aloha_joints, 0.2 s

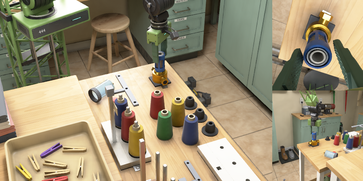R joints -8 40 98 0 40 -11, 879 111 111, 2 1 -100, 32 -95 0, 54. Torso joints 611. Base. Camera 1866 -764 930, -64 49 -60, 63 78 -4
[-0.134, 0.704, 1.714, 0.004, 0.702, -0.198, 0.52, 0.611, 0.000, 0.000, 0.000]

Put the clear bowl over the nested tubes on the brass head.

[-0.147, 0.670, 1.710, -0.080, 0.718, -0.212, 0.52, 0.611, 0.000, 0.000, 0.000]
